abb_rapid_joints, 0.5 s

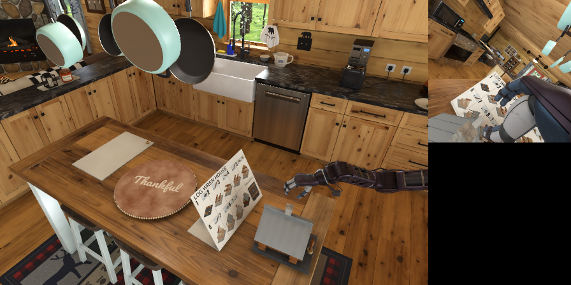R joints 47 30 -23 85 19 -62 24, 681 -246 1238, 40 -3 -91, 91 -8 40, 43, tips 13 12 105, 20 67 106, 5 67 106, -8 34 55, -18 33 50. Torso joints 914. Base. Camera 965 539 2043, 3 -82 -58, -100 -3 -1
MoveAbsJ [46.5,29.9,-22.9,84.9,19.2,-62.2,24.2], vmax, fine, tool0;
g_MoveTo 43.0;
Set_thumb [12.7,11.6,104.6];
Set_index [20.2,67.1,105.6];
Set_middle [5.3,67.2,105.7];
Set_ring [-8.2,33.8,55.5];
Set_little [-18.3,33.2,49.5];
Set_torso [914.0];
Set_base [0.0,0.0,0.0];

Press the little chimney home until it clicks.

MoveAbsJ [46.5,30.0,-22.9,85.0,19.2,-62.2,24.2], vmax, fine, tool0;
g_MoveTo 43.3;
Set_thumb [12.7,11.1,104.5];
Set_index [20.2,66.9,105.6];
Set_middle [5.3,67.6,105.7];
Set_ring [-8.2,33.8,55.6];
Set_little [-18.2,33.2,49.6];
Set_base [14.1,22.8,-2.4];
